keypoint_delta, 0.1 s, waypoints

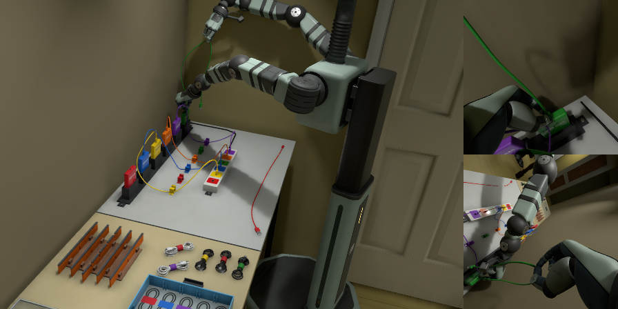R -49 518 1978, -33 94 9, -25 0 -97, 0, tips 15 33 91, 16 44 92, 6 38 53, -9 36 47. L -129 824 1987, 12 91 40, 99 -6 -16, 0, tips 12 -31 105, 14 -43 106, 6 -38 53, -8 -36 47. Base. Camera 945, 4 46 89, 100 -10 0

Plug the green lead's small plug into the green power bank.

R499500501502500504500500495t501508496i501493496m500500500r500500500 L501511502511500495502502497t503479492i504520491m500500501r500501502 B500500500
